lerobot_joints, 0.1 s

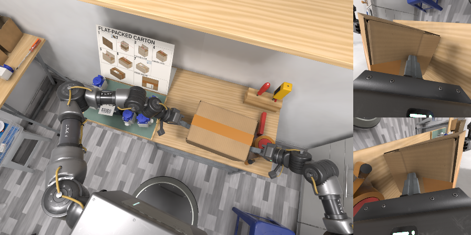R joints 65 59 -69 99 -55 27 126, 511 -250 153, 5 79 -61, -13 61 78, 0. L joints 75 40 -90 112 -34 -1 153, 498 45 151, 12 -78 -61, 8 62 -78, 0. Torso joints 764. Base. Camera 226 -12 1046, 31 13 -94, 40 -91 1
{"right_j1.pos": 64.8, "right_j2.pos": 59.0, "right_j3.pos": -69.3, "right_j4.pos": 98.8, "right_j5.pos": -55.3, "right_j6.pos": 26.6, "right_j7.pos": 125.9, "right_grip.pos": 0, "left_j1.pos": 75.1, "left_j2.pos": 40.1, "left_j3.pos": -89.6, "left_j4.pos": 112.1, "left_j5.pos": -34.4, "left_j6.pos": -0.8, "left_j7.pos": 153.3, "left_grip.pos": 0, "t1.pos": 764.0, "forward.pos": 0.0, "left.pos": 0.0, "turn_left.pos": 0.0}

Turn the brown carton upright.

{"right_j1.pos": 64.0, "right_j2.pos": 59.3, "right_j3.pos": -68.9, "right_j4.pos": 99.7, "right_j5.pos": -54.1, "right_j6.pos": 26.5, "right_j7.pos": 126.1, "right_grip.pos": 0, "left_j1.pos": 74.9, "left_j2.pos": 39.9, "left_j3.pos": -89.5, "left_j4.pos": 112.2, "left_j5.pos": -34.0, "left_j6.pos": -0.9, "left_j7.pos": 153.2, "left_grip.pos": 0, "t1.pos": 764.1, "forward.pos": 0.0, "left.pos": 0.0, "turn_left.pos": 0.0}
